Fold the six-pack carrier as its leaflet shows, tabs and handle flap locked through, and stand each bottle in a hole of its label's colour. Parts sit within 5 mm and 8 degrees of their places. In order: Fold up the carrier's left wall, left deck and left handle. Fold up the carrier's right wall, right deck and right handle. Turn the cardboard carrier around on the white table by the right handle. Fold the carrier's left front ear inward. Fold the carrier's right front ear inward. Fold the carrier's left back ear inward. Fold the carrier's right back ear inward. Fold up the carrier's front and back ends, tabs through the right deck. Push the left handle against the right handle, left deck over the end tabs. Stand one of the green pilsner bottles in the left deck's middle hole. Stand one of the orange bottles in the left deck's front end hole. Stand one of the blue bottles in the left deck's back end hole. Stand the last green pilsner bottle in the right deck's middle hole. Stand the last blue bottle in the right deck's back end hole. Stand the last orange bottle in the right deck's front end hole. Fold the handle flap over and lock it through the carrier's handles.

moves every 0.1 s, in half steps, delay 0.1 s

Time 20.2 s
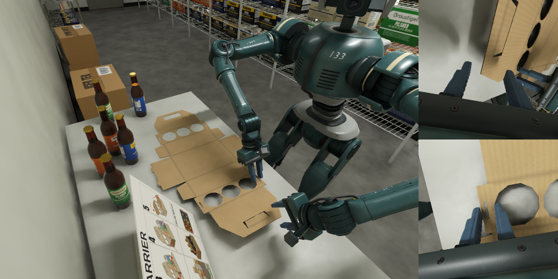C541 R541670390520592467414500449021e508584472 L549661350471579554463439570048e632583331

L484478533520500511500
L489468524517500510483
L489464520515500509500
L490466524514500507500
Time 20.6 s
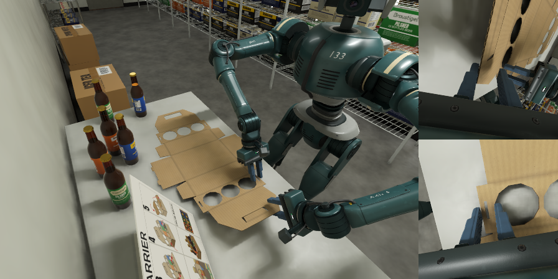C541 R540670391520592467414500449021e508584472 L546658356465568565468427560026e632587331

L494478518510502504500
hold
hold
L500502504500500500478
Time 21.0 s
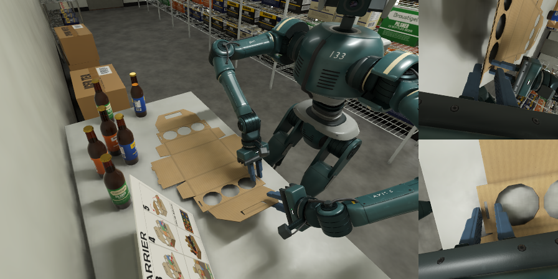C541 R540670391519592467414500449021e508584472 L545653359464562569471422555022e633587331

hold
hold
R500500500500498500500
hold
